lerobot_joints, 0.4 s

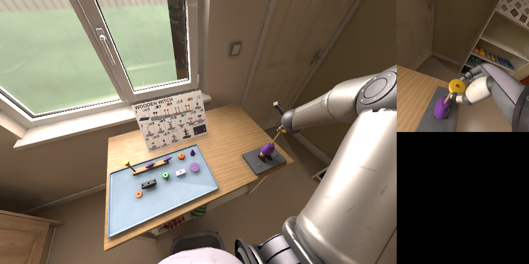R joints 151 20 -25 107 81 23 -24, 488 -457 269, 43 0 -90, 2 -100 1, 21, tips 13 16 104, 13 61 105, 5 37 56, -8 35 50. Torso joints 829. Base. Head -7 49. Camera 129 -12 720, 66 -8 -75, -13 -99 0
{"j1.pos": 151.1, "j2.pos": 20.4, "j3.pos": -24.6, "j4.pos": 107.5, "j5.pos": 80.6, "j6.pos": 23.1, "j7.pos": -24.1, "grip.pos": 25, "thumb_x.pos": 13.0, "thumb_y.pos": 15.7, "thumb_z.pos": 104.4, "index_x.pos": 12.8, "index_y.pos": 61.0, "index_z.pos": 105.2, "middle_x.pos": 5.1, "middle_y.pos": 36.7, "middle_z.pos": 55.6, "ring_x.pos": -8.3, "ring_y.pos": 34.9, "ring_z.pos": 49.5, "t1.pos": 829.5, "forward.pos": 0.0, "left.pos": 0.0, "turn_left.pos": 0.0, "pan.pos": -7.4, "tilt.pos": 48.6}

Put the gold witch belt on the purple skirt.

{"j1.pos": 147.0, "j2.pos": 22.3, "j3.pos": -22.9, "j4.pos": 106.3, "j5.pos": 73.7, "j6.pos": 24.1, "j7.pos": -16.7, "grip.pos": 7, "thumb_x.pos": 13.1, "thumb_y.pos": 22.4, "thumb_z.pos": 103.6, "index_x.pos": 13.2, "index_y.pos": 54.1, "index_z.pos": 104.1, "middle_x.pos": 5.1, "middle_y.pos": 36.7, "middle_z.pos": 55.7, "ring_x.pos": -8.3, "ring_y.pos": 34.9, "ring_z.pos": 49.6, "t1.pos": 829.5, "forward.pos": -0.1, "left.pos": -0.1, "turn_left.pos": 0.0, "pan.pos": -7.4, "tilt.pos": 48.6}
